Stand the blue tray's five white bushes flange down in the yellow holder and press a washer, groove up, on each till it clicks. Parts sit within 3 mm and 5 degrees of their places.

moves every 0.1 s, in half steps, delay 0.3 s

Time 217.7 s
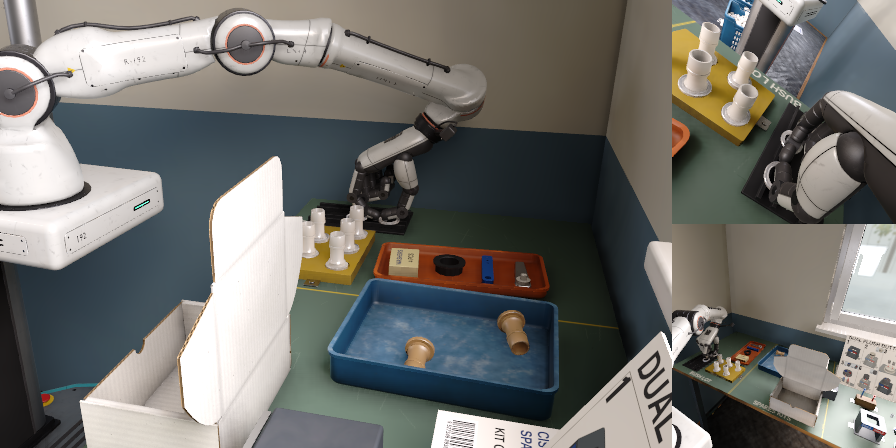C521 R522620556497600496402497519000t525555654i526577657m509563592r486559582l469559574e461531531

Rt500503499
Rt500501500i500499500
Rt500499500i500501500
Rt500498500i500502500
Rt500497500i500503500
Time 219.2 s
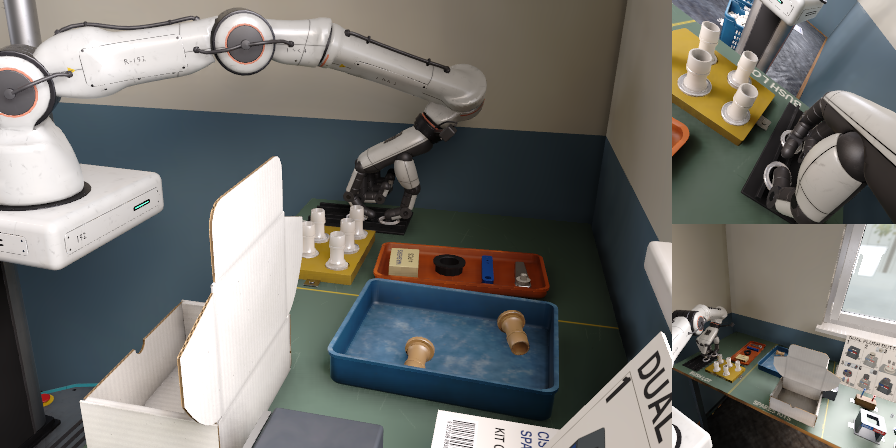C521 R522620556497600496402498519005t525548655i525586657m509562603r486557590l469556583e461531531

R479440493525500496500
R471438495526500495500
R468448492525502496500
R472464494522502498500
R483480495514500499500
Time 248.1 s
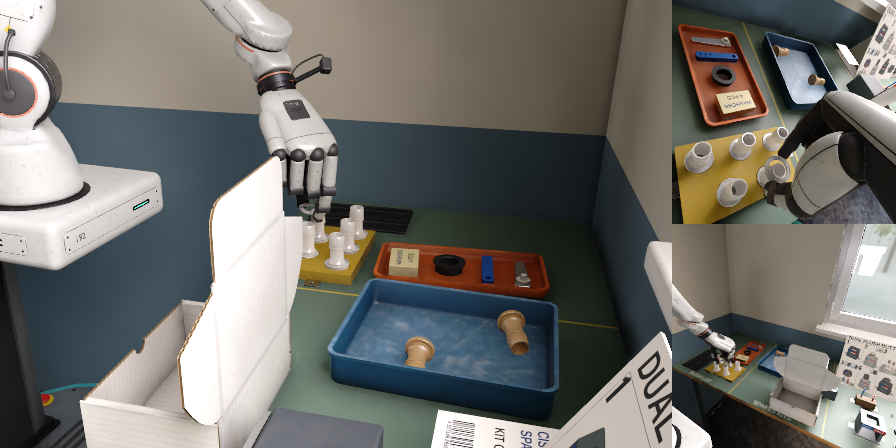C521 R491597515501600508546507412022t521535677i522593678m509564589r486560579l469559572e397460516

hold
R499500498
hold
hold
R499514498501500502500
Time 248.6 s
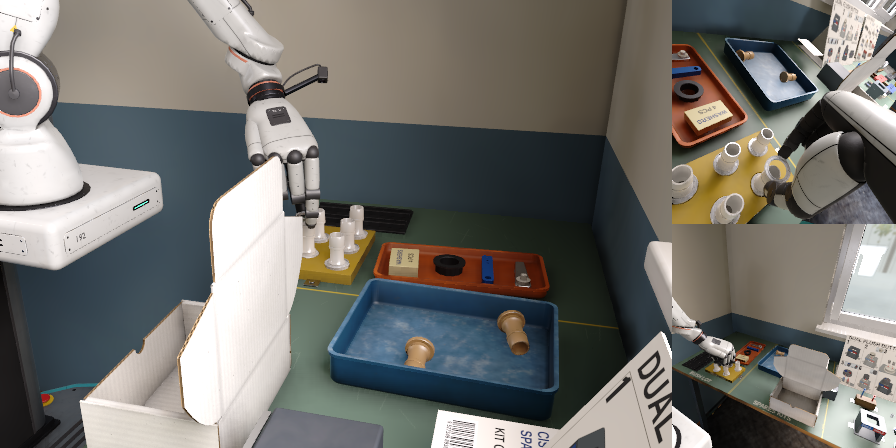C521 R489599512513599500529496404022t521535677i522593678m509564589r486560579l469559572e400461518

R499530498
R500536497503502500500
R499534498
R499534498
R497534500
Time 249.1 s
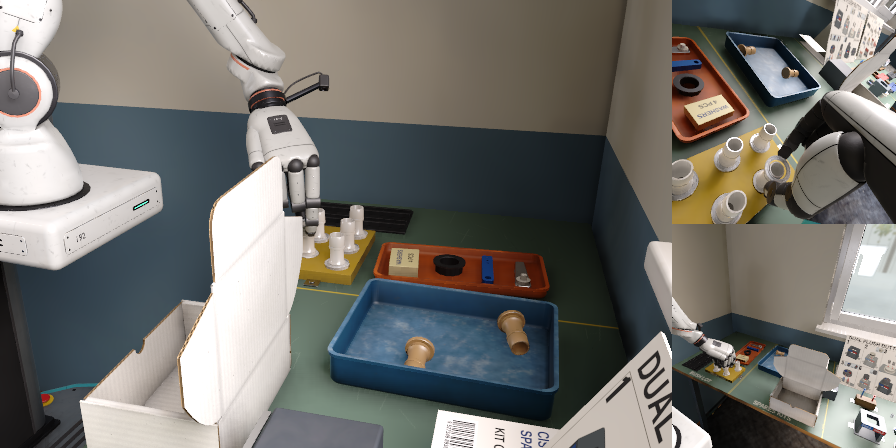C521 R488604512512599500529497404022t521535677i522593678m509564589r486560579l469559572e402462519

R499528498
R499520498
R499512498
hold
hold
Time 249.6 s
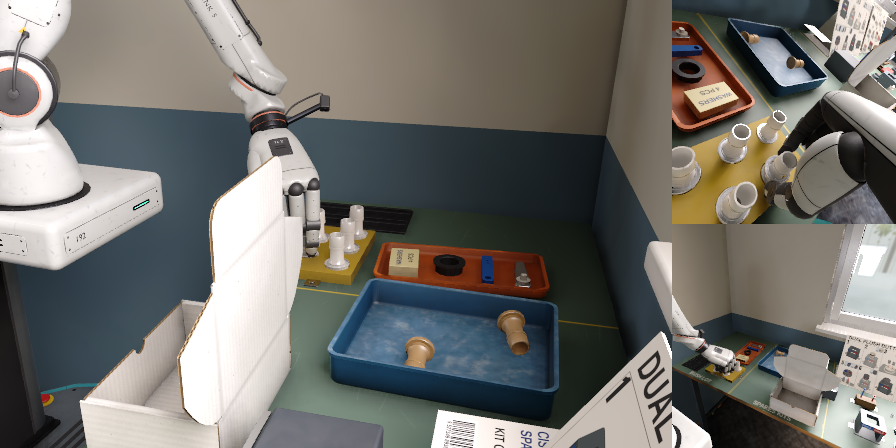C521 R489613512512599501528498404022t521535677i522593678m509564589r486560579l469559572e410465521

Rt501505499i501495499
Rt500499500i500499500
Ri500501500
Rt500498500i500501500
Rt500497500i500502499
Rt500496500
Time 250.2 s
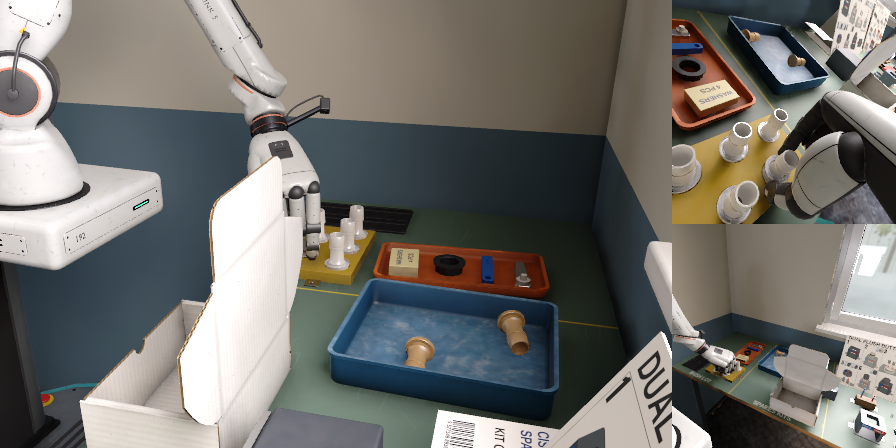C521 R489613512512599502528498404022t521535676i522594678m509564589r486560579l469559572e411465522

Rt500495501i500502500
Rt500495501
R498498501t500494501
R498492504
R498488504t500495501r501500500l499500500
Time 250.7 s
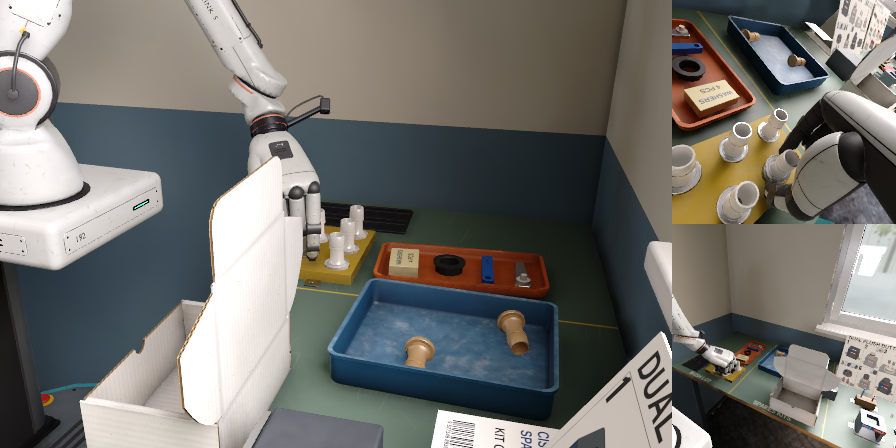C521 R489613512512599502528498404025t521534676i522597678m509564589r486560579l469559572e411465522

Rt500501500i500501500m500499505r501498503l499499502
Rt500505500m500498510r501497509l501497507
Rm499498512r500498508l501498505
Rm499500509l502498507
Rt500505500i500494500m499500507r499500507l501499507
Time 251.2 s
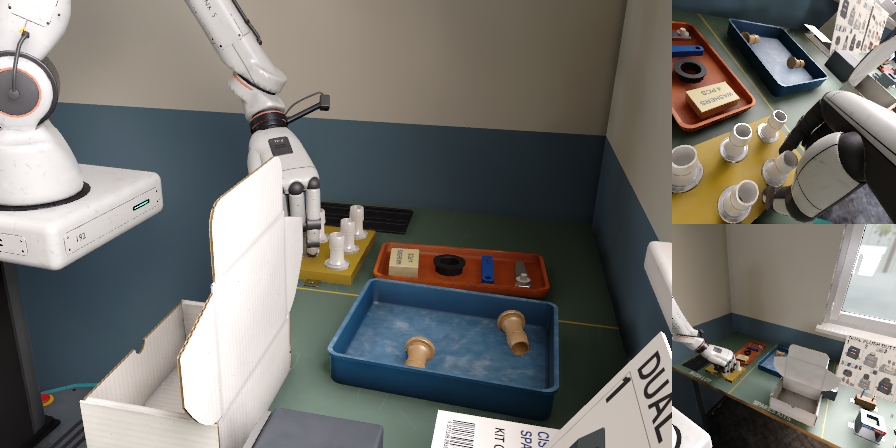C521 R489612513512599501528498404031t521528677i521598678m509563590r486560580l468559573e410465522

Rt500506500l501499506
Rt500506500i500493500
Rt500505500i500494500m500501501
Rt500501499i499498499
Rt500505499i500495499m500500498r500500498l500500498
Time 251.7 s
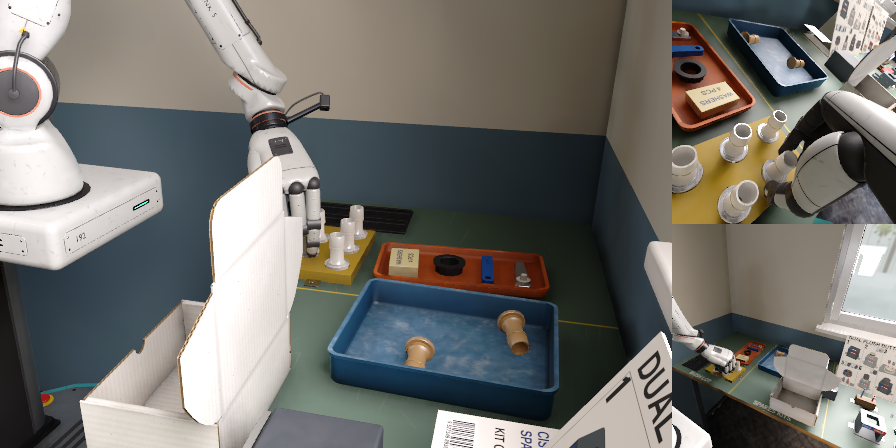C521 R489612513512599501528498404020t521537677i522595679m508561604r486557593l470556584e410465522

R499504498t500502500i500498500m500500501r500499500l501500500
R499512498t500501500i500498500m499500500r500499500
R499520498t500502499i500496499m500500497r500501498l500500498
R499526498t500503499m500500496r500500496l500500496
R500536500m501500495r500500496
